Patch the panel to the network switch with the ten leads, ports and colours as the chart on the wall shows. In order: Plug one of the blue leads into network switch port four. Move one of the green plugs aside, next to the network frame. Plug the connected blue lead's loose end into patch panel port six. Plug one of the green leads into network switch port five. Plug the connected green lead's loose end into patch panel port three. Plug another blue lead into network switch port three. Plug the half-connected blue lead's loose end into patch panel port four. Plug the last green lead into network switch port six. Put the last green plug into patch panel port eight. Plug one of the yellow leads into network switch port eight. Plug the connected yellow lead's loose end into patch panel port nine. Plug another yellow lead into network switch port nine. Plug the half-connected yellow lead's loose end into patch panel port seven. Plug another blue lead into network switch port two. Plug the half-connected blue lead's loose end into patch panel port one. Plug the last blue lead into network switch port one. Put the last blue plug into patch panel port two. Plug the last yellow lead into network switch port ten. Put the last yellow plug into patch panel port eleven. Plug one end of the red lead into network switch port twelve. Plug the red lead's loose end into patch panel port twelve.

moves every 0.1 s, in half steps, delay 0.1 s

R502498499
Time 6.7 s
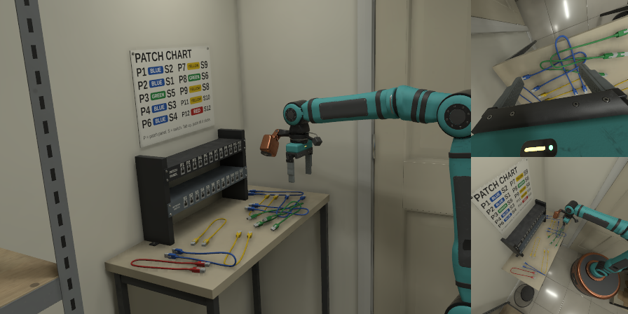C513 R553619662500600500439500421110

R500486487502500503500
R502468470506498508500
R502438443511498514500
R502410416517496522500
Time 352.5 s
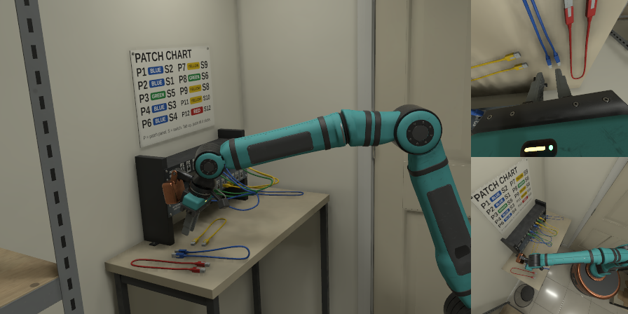C513 R457633578465593513465500406023

R499526503
hold
hold
hold
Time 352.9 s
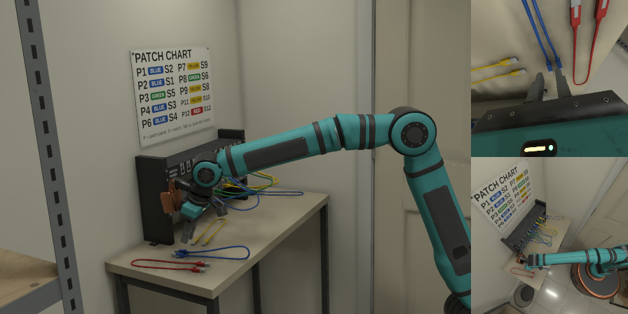C513 R457637578466593513466500406023

hold
R495520504501500508494
R488544509503500514500
R484558510
R484554510503498509500
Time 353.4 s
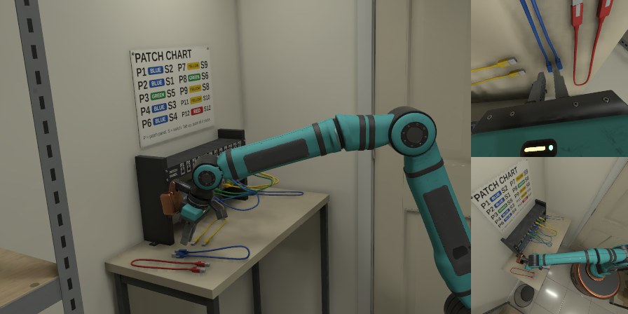C513 R456641579462592513466500406017

R489536506
hold
R495522504502500499483
hold
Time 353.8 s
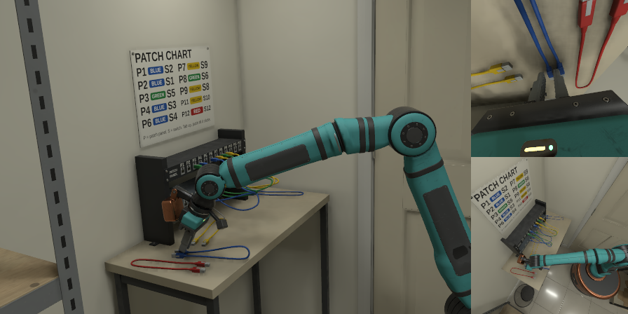C513 R455644579459590514467499406017

hold
hold
hold
hold
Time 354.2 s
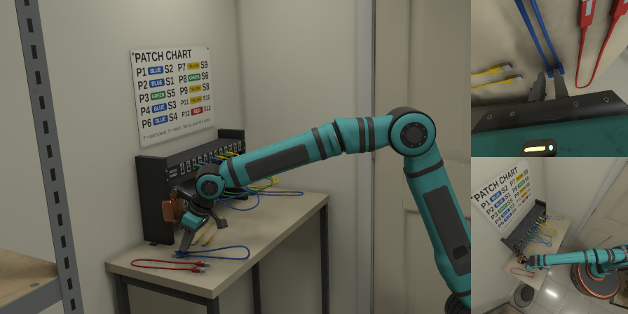C513 R454644579459590513467498406010

hold
hold
hold
hold
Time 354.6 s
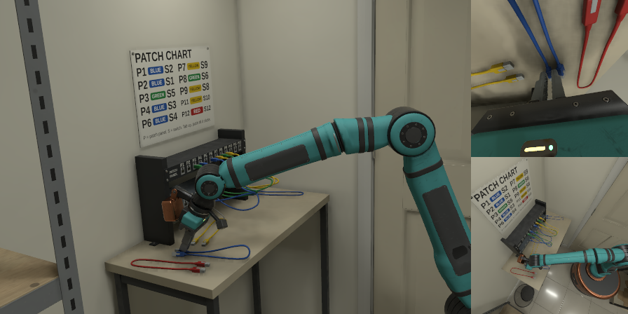C513 R454644581459590514466500406010

R497510497489506504500
R497502499476512509500
R498498501456520518500
R501496504441526529500
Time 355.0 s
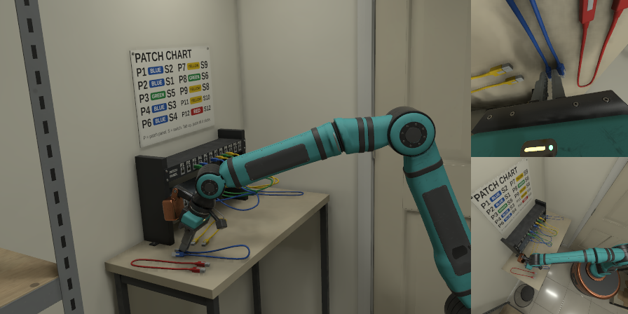C513 R454644580457590508462489408010

R504494505432530539500
R506494508430534543500
R507494510435532544500
R506498510443530541500
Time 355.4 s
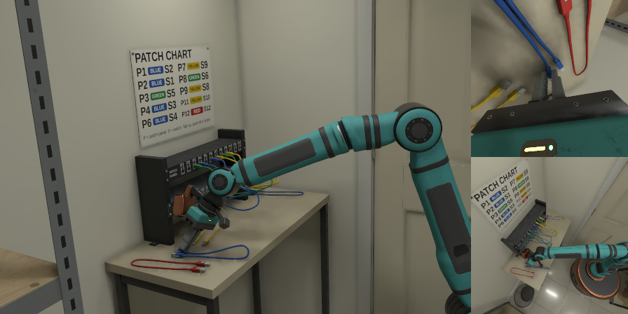C513 R454644580438577485455449426010

R507502512452526536500
R508510512460522531500
R505516511470518524500
R504516509482512513500
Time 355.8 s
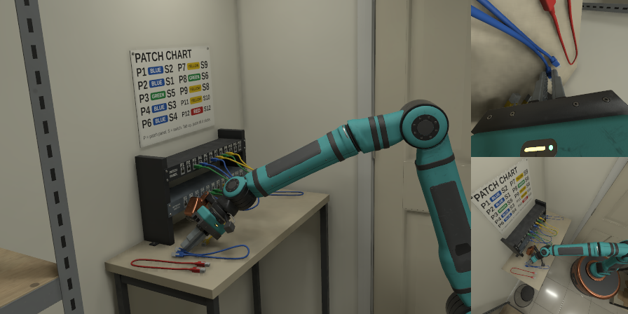C513 R455645582422559477459425447010

hold
hold
R504514505500502497500
hold
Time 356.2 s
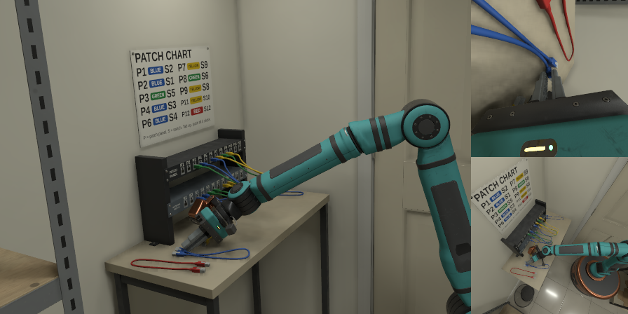C513 R455645582420555476461422452010

hold
hold
hold
hold
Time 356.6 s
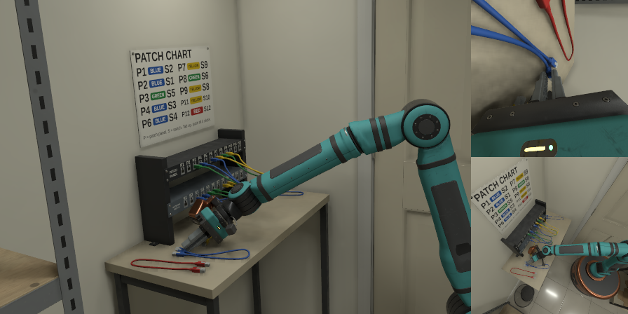C513 R455645582419554476461421452010

R503496500500500500500
hold
hold
R503498500
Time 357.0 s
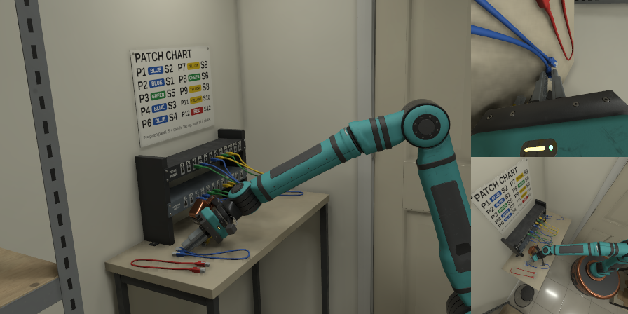C513 R455645582419554476461421453010

hold
R503496500500500500500
hold
hold
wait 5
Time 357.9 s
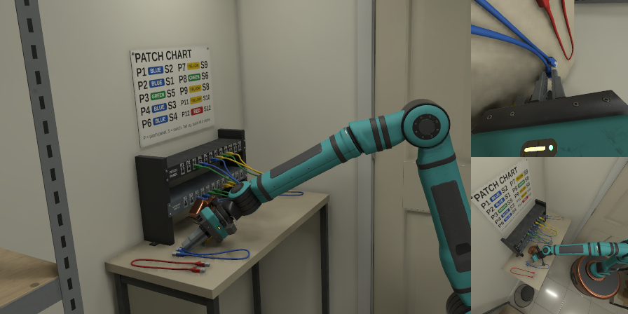C513 R455645582419554477461421453010

R503506500503500497513
R504510502506498495500
R518498506509498492500
R530488509514498489500
R533482506527498486500
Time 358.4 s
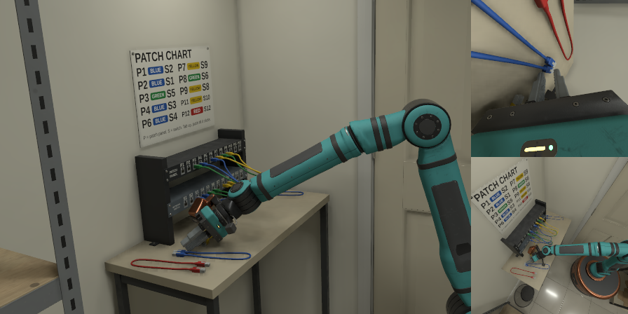C513 R455644582420556478460423451019

R528482503539498481500
R510480497548498483500
R502486496553496484500
R500486497558494487500
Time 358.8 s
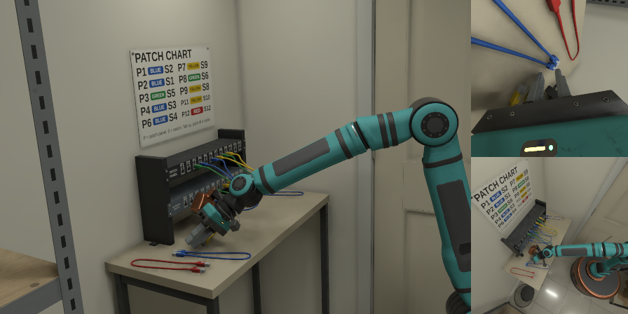C513 R459642583426566489454438436023

R499486496561492489500
R499486496566490491500
R498486497569488493500
R497484495571486496500
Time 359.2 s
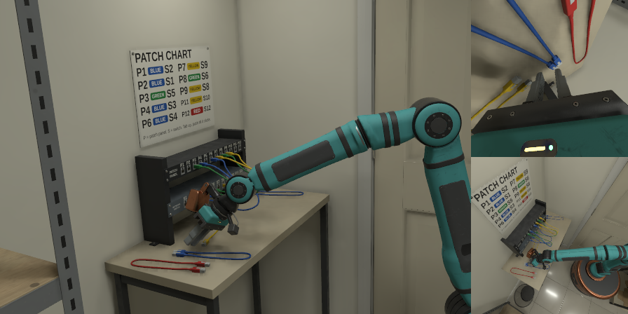C513 R458641582430571508455465418023

R498484496565484499500
R497486495556486501500
R498490496540488501500
hold
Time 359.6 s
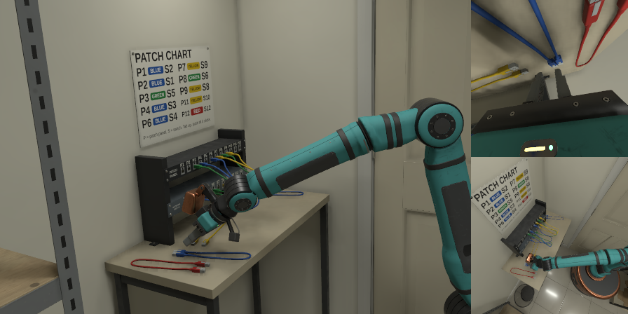C513 R458639581430566526461496408023

hold
R503496501
hold
hold
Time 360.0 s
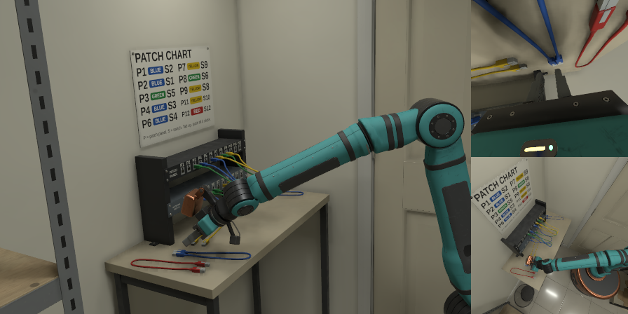C513 R457639581429564529464502407023

R504494500496496491489
R508490499493492481500
R509486496488488470500
R512484493485484461500
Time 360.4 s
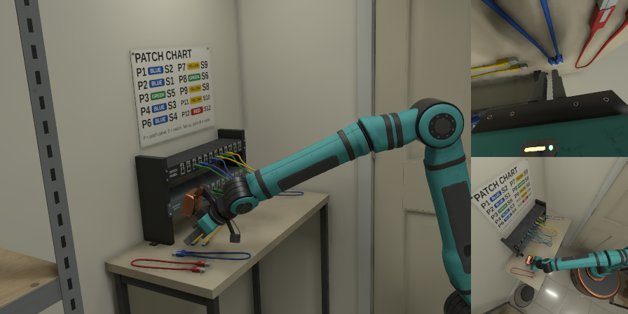C513 R458638581432568527466502406012

R512482492482480455500
R512482492482478453500
R512482490485478459500
R510486491489482466500
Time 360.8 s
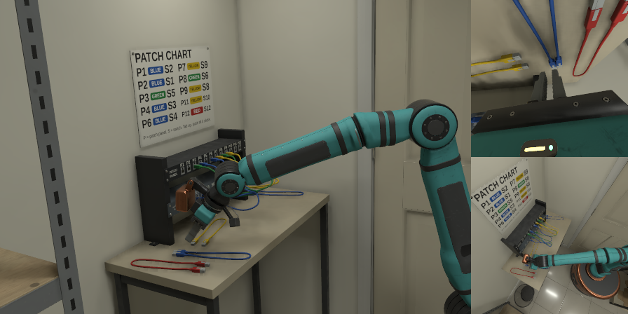C513 R459636580448584514475501403012

R509488496
R506492499496494489500
R504494499
hold
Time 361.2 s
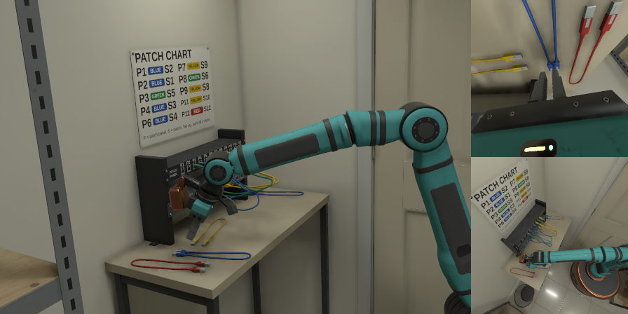C513 R460635579458590508482500402012

hold
hold
R502520502
R502540502
R502558502
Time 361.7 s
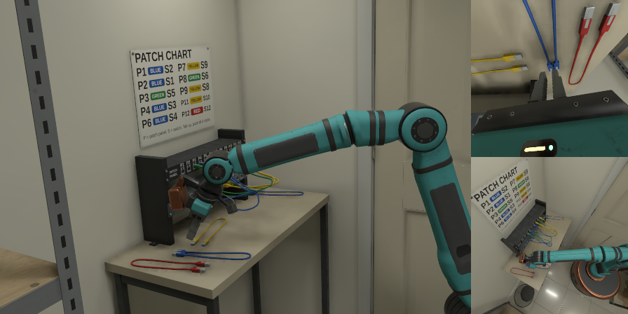C513 R460636579458590507482500402012

R502556500
R502540500
hold
hold
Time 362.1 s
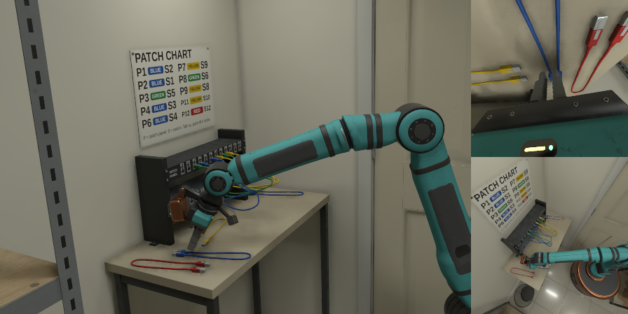C513 R460645579458590507482500402012

hold
hold
hold
R504502499
R504506499
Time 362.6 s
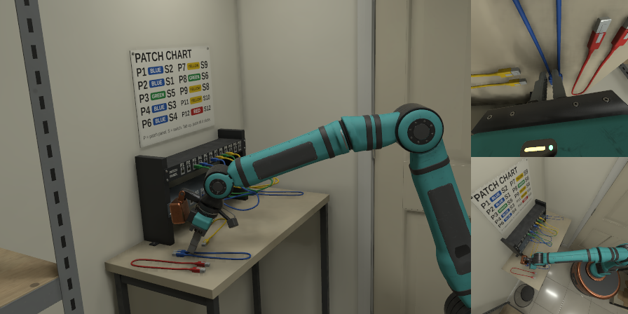C513 R460646579458590507482500402012

R502508500
R502508502
R502506502
hold
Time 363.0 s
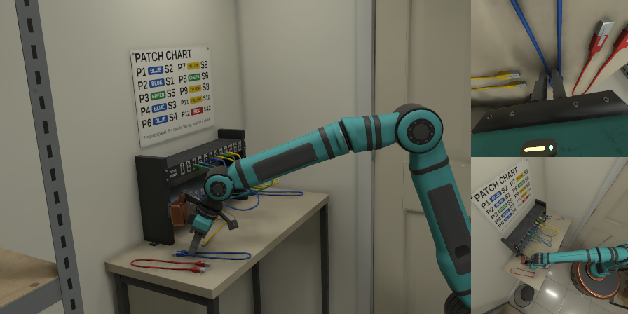C513 R460647579458590507482500402012

hold
R502500500500500498488
hold
hold
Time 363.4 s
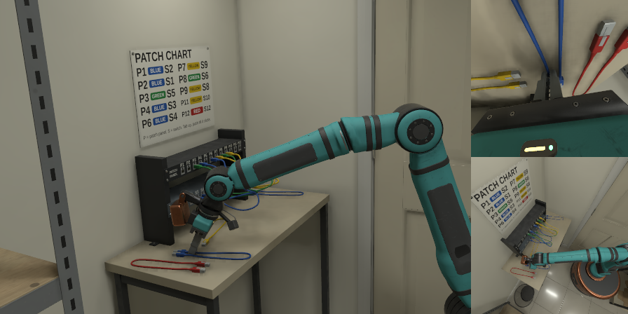C513 R460647580458591507482500402004

R502500500
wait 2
R505498515500506500500
R508494531500510500500
R510486541500512500500
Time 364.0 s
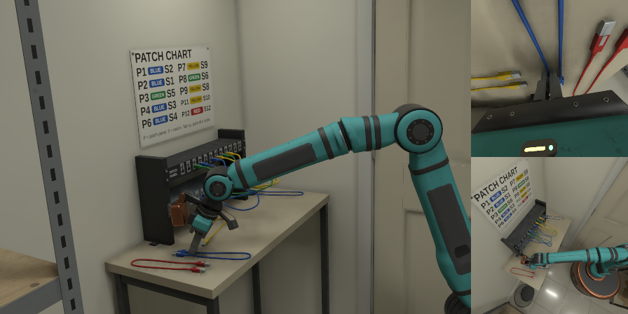C513 R460647581459591508480500402004

R510474537500510500500
R506460517500504500500
R503454495502496500500
R497462472502486501500
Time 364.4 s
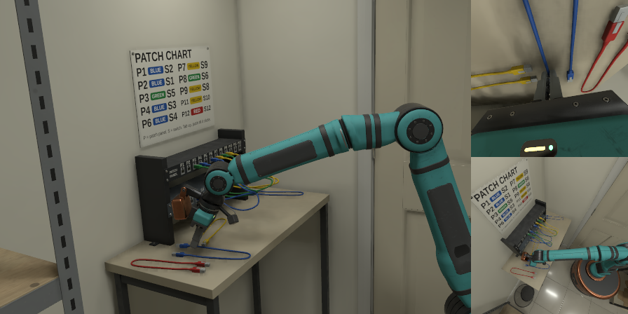C513 R461643585459591510477500403004

R493476454500476502500
R493496448500474500500
R493510450498474500500
R497524464
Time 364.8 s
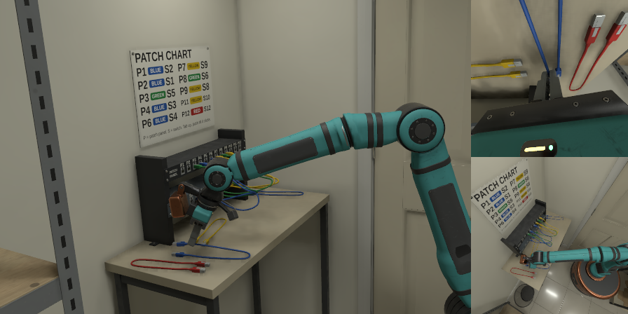C513 R460641578458591505489501401004

R500530480
R501526492
R502514498500498500500
hold
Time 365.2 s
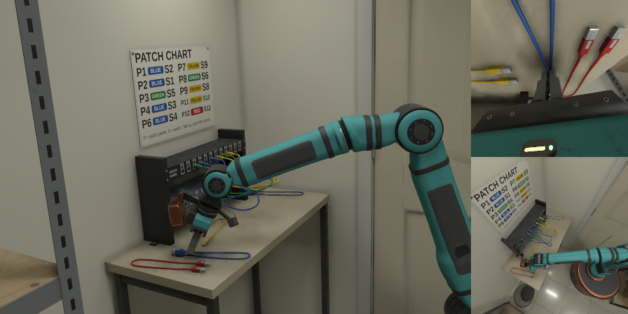C513 R459645575458591503493500400004

hold
hold
hold
hold
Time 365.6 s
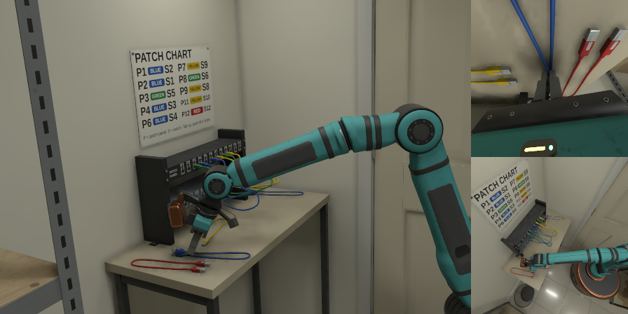C513 R459646575458591503494500400004

hold
hold
hold
hold
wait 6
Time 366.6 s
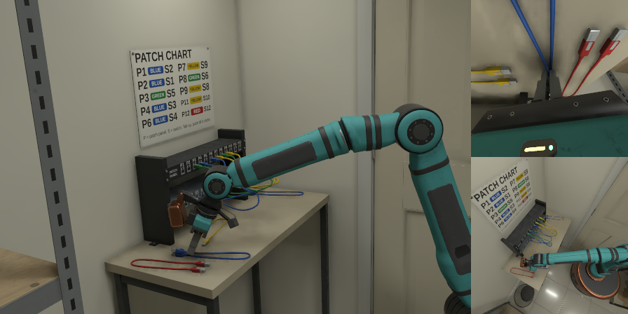C513 R459646575458591503494500400004

hold
hold
hold
hold
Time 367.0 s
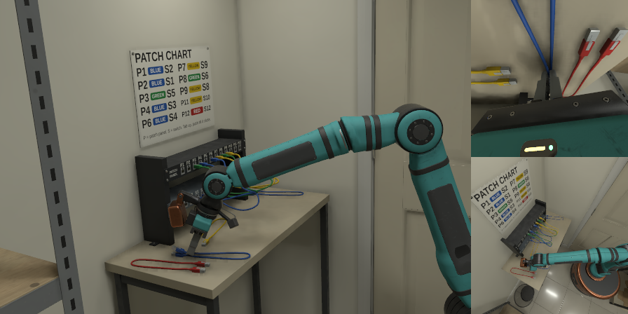C513 R459646575458591503494500400004

R503486510500508500500
R505478522500514500500
R509478537500524500500
R510486547500530500500
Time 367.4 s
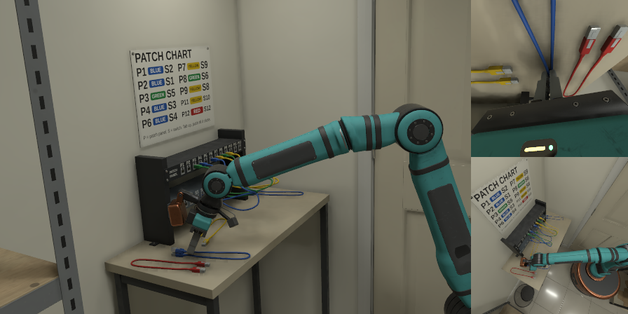C513 R460644577458591505489500401004

R510498547500530502500
R509510541500526502500
R508518529500518500500
R506522517
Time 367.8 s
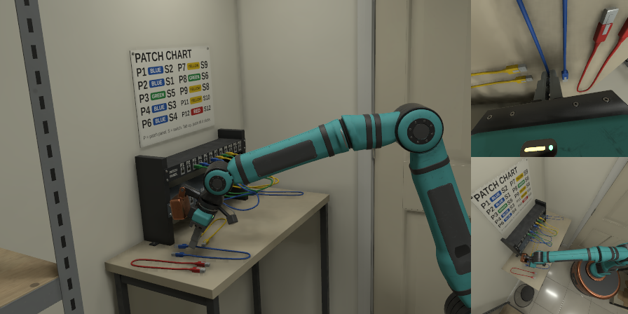C513 R461644584459591511474500403004

R504516507
hold
hold
hold
